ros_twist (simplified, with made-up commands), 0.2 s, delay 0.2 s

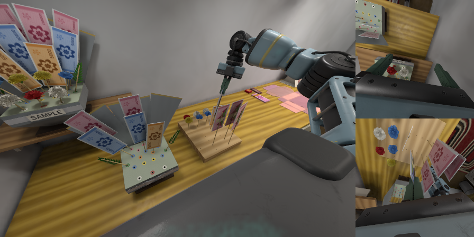R 466 -465 365, -13 28 -95, -85 -53 -5, 0. L 500 359 571, 0 1 -100, 1 100 1, 110. Base. Head -26 41. Camera 87 -36 650, 68 -33 -66, -43 -90 0

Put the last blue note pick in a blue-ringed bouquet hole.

right_twist: {linear: {x: -0.011, y: 0.103, z: 0.023}, angular: {x: 0.17, y: -0.17, z: 1.22}}
right_gripper: {position: 0.000}
left_twist: {linear: {x: 0.000, y: 0.000, z: 0.000}, angular: {x: 0.00, y: 0.00, z: 0.00}}
left_gripper: {position: 0.110}
cmd_vel: {linear: {x: 0.000, y: 0.000}, angular: {z: 0.00}}
head: {pan: 0.00, tilt: 0.00}
